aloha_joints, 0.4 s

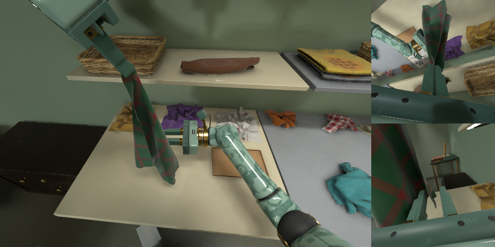R joints 32 5 -36 88 117 -69 -50, 432 119 1030, -7 100 -3, 100 7 -1, 26. L joints 130 47 -76 124 148 -110 78, 358 134 1303, 37 -23 -90, 63 77 6, 2. Torso joints 371. Base. Head 6 46. Camera 135 8 1409, 69 7 -72, 10 -99 0
[2.277, 0.824, -1.335, 2.164, 2.583, -1.918, 1.369, 0.01, 0.562, 0.095, -0.636, 1.535, 2.037, -1.201, -0.875, 0.24, 0.371, 0.000, 0.000, 0.000, 0.101, 0.800]

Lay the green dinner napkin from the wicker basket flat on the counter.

[2.275, 0.824, -1.335, 2.164, 2.582, -1.918, 1.368, 0.00, 0.530, 0.083, -0.615, 1.511, 2.041, -1.227, -0.912, 0.24, 0.371, 0.000, 0.000, 0.000, 0.101, 0.801]
